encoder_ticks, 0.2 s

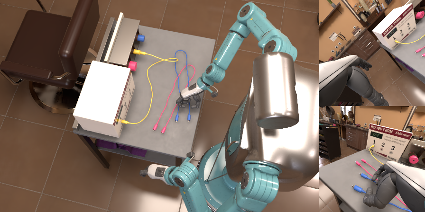R joints 40 58 -87 121 3 -35 97, 338 -127 41, -8 47 -88, 99 16 0, 13, tips 17 27 106, 17 66 108, 7 43 74. L joints 19 30 -10 144 26 -113 32, 377 242 229, -2 0 -100, -100 0 2, 96, tips 15 12 123, 21 -106 124, 4 -106 125. Torso joints 389. Base. Camera 256 496 1655, 12 -35 -93, -97 -24 -4
2502,2712,1057,3428,2084,1651,3147,13,17,27,106,17,66,108,7,43,74,2260,2391,1937,3684,2341,759,2414,96,15,12,123,21,-106,124,4,-106,125,389,0,0,2048

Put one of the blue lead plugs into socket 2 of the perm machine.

2489,2704,1055,3415,2068,1660,3142,13,17,27,106,17,66,108,7,44,74,2260,2391,1937,3685,2340,758,2414,96,15,12,123,21,-106,124,4,-106,125,389,0,0,2048
